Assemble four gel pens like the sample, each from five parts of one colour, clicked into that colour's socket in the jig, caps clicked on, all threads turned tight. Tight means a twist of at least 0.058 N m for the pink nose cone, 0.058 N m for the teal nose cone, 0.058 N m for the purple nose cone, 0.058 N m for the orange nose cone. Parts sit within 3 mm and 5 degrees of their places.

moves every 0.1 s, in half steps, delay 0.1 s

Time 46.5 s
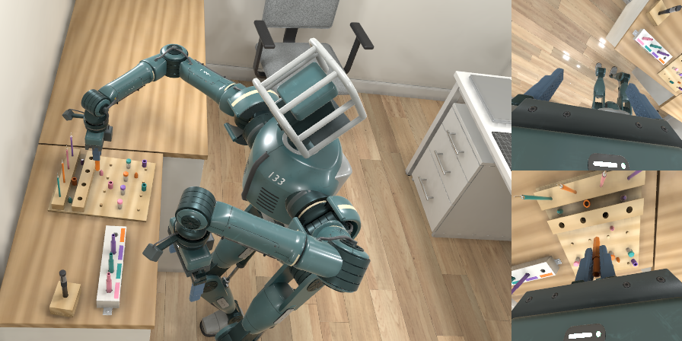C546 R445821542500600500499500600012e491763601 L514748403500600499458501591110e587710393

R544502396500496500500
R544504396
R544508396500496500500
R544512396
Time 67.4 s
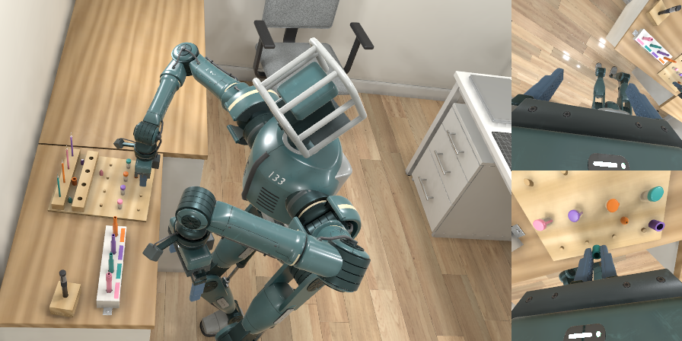C546 R480841542500600500501500600014e501767611 L514748403500600499458501591110e588710393

R486434409501498498500
R486444403500496500500
R484452400
R485456398500498500500
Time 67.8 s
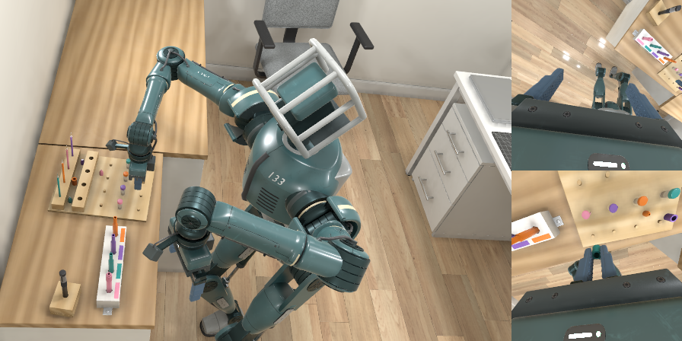C546 R477826524500600500499500600014e489765597 L514748403500600499458501591110e587710393

R485460396500498500500
R484466394500496500500e459484399
R483468391e468482398
R484472392498498499500e477482396
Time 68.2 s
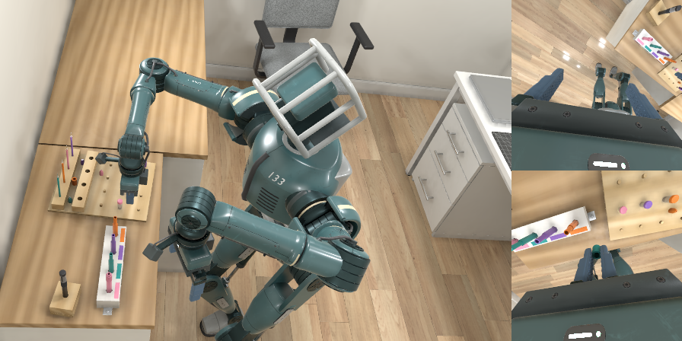C546 R474818502501600501497499600014e479762576 L514748403500600499458501591110e588710393

R484478392498496501500
R483484391
R483490391499498502500
R483500396500498500500
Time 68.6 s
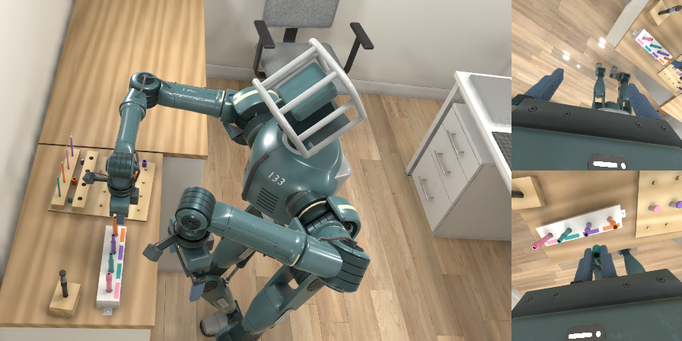C546 R471813479501600500495500600014e475759554 L514748403500600499458501591110e587710393

R487512422
R492522454498498501500
R495518482
hold
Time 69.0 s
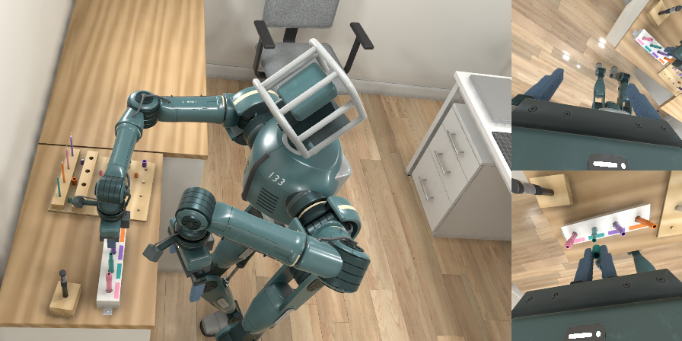C546 R468815462501600500494500600014e477760536 L514748402500600499458501591110e587710393

hold
R500500500
R500502500501500502500
R504512501500500516500
R508524502498500531500
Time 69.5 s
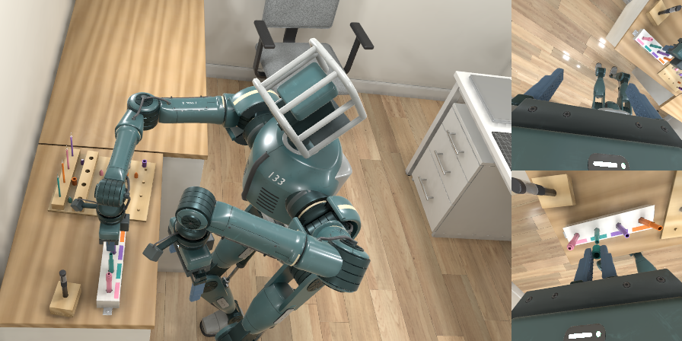C546 R468816462500600500494500600014e477761536 L514748403500600499458501591110e587710393

R510528501498500539500
R508524500498500537500
R502518499498500522500
R496512499
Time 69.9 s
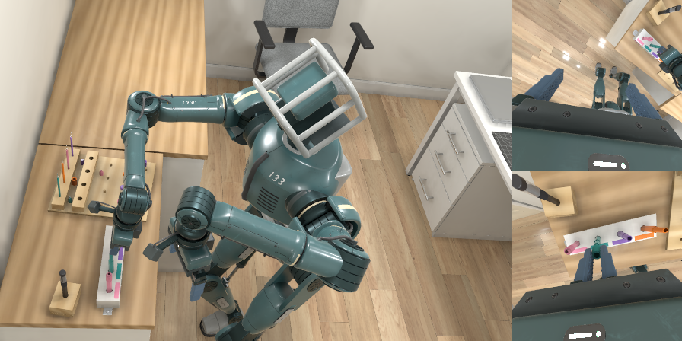C546 R470821462475597499494500600014e477760537 L514748403500600499458501591110e587710393

R492510500501500496500
R492510500500500492500
hold
R498502501
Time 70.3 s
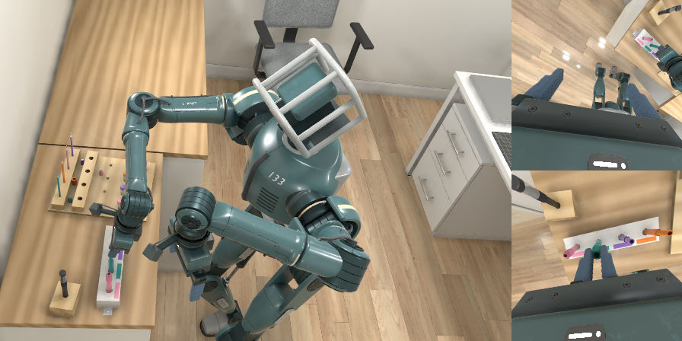C546 R468823462475597498494500600014e477761537 L514748403500600499458501591110e587710393

hold
hold
R498500499502500484500
R498502499502500469500
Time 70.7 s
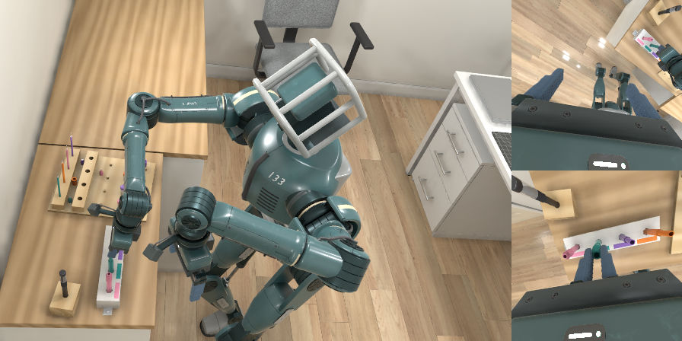C546 R468823462477597498494500600014e477761537 L514748403500600499458501591110e588710393

R500506500501500465500
R500512500502498471500
R501522498501498482500
R500532500
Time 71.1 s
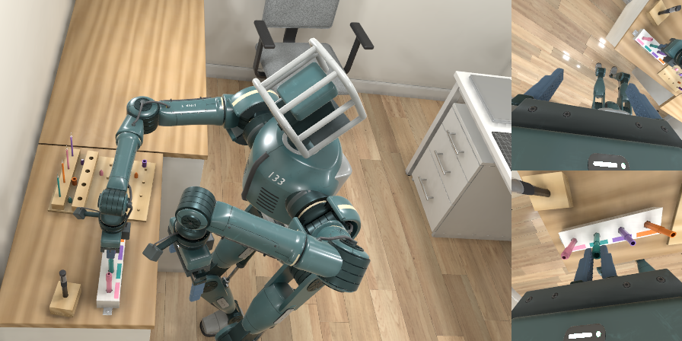C546 R468825462499600500493500600014e477764536 L514748403500600499458501591110e587710393

R500528500
R500516500
hold
R500502500500502500520
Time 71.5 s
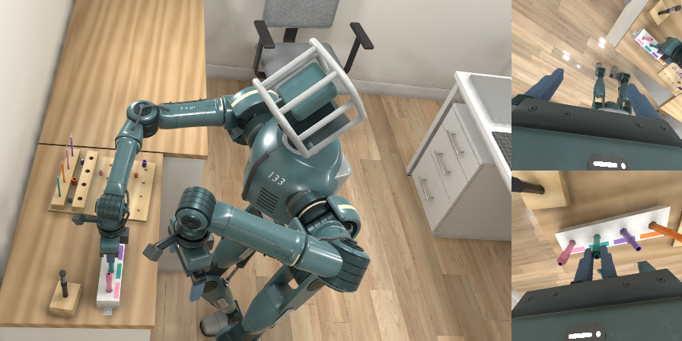C546 R468830462501600500493500600014e477767535 L514748403500600499458501591110e587710393

hold
R500500500500500500500
hold
hold
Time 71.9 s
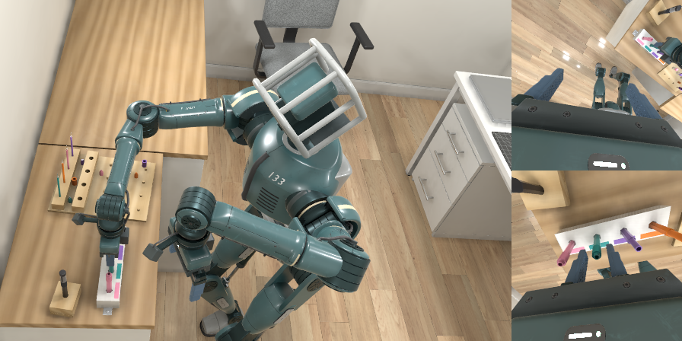C546 R468830462501600500494500600034e477768535 L514748403500600499458501591110e587710393

hold
R499478502
R501456504
R502444523
R504448547
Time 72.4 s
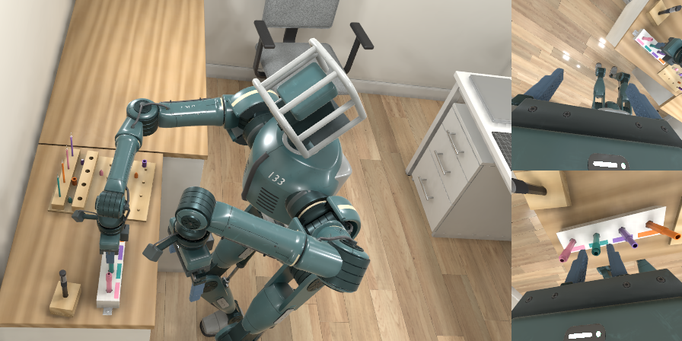C546 R468826462500600500494500600034e477765536 L514748403500600499458501591110e587710393

R506462576500502500500
R509478600
R511494611501502498500
R508502612
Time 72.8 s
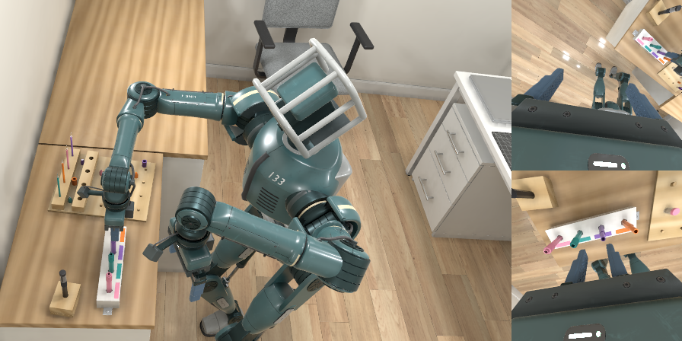C546 R469817477500600499494501600034e475761552 L514748403500600499458501591110e587710393

R509510610502502499500
R511514611502504501500
R511518609e531502604
R511522611501502498500e541502605
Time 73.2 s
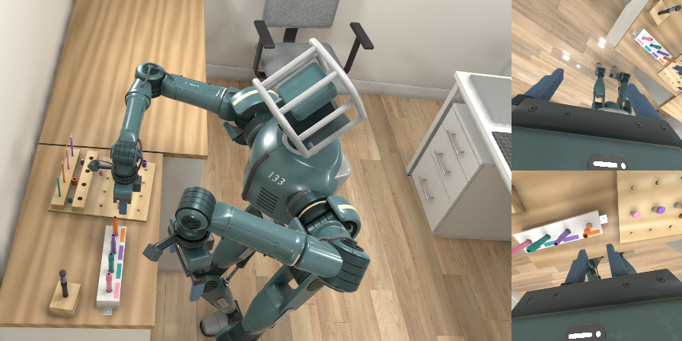C546 R471819500500600500496500600034e478762575 L514748403500600499458501591110e587710393

R509524610501502498500e550504603
R509526610
R509526608502502501500
R510528607502502501500
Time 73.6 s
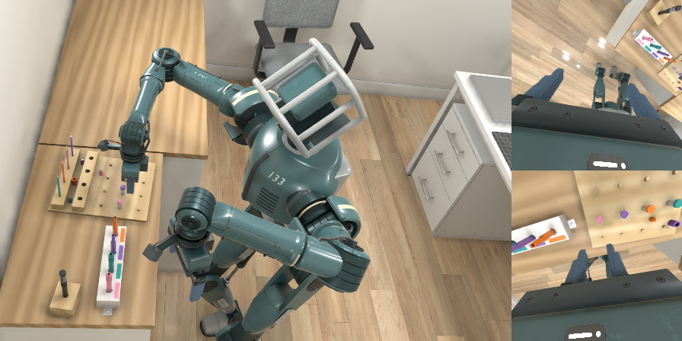C546 R473823520500600499497501600034e489763597 L514748403500600499458501591110e588710393

R511532609501502498500
R510534607501502498500
R510538605500504500500
R508542604
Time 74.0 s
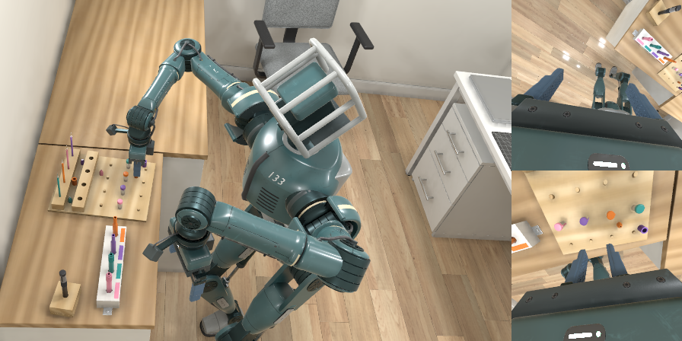C546 R475830546501600499499501600034e504764614 L514748403500600499458501591110e588710393

R508548600
R506552589502502501500
R507550564
R502540536
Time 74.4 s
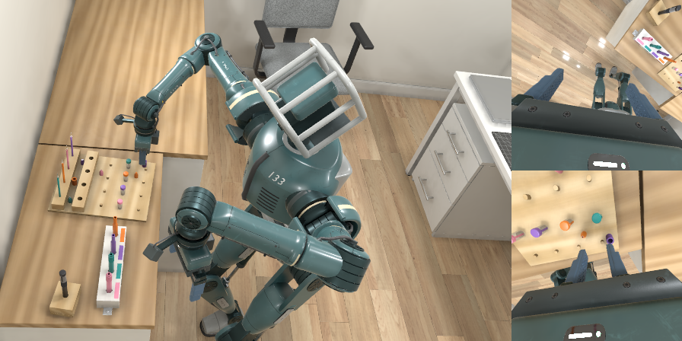C546 R477840567500600500501500600034e520763624 L514748403500600499458501591110e588710393

R500522515
R501508504
hold
hold
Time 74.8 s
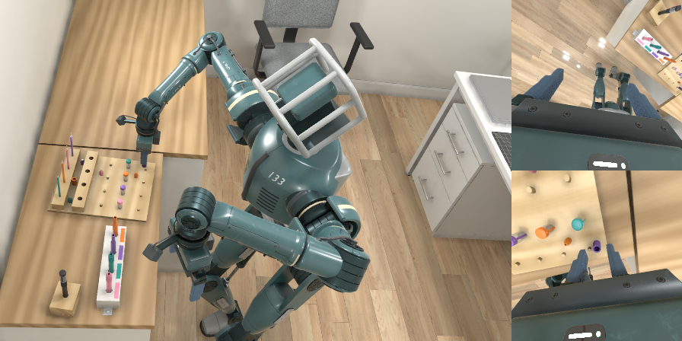C546 R477845572500600500501500600034e522763624 L514748403500600499458501591110e588710393

hold
hold
R499500498
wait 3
R500518500
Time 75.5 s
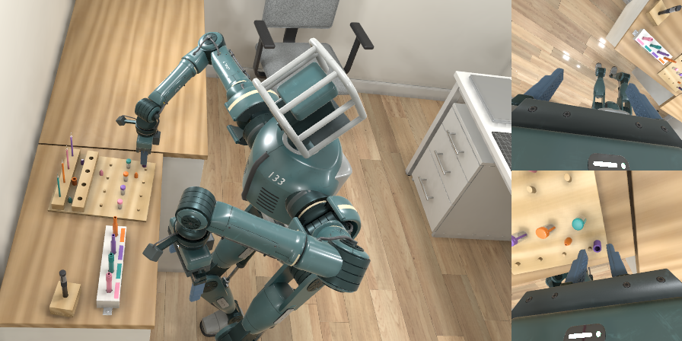C546 R477845571500600500501500600034e522763624 L514748403500600499458501591110e587710393

R499534502
R501532502
R500516500
R500506500
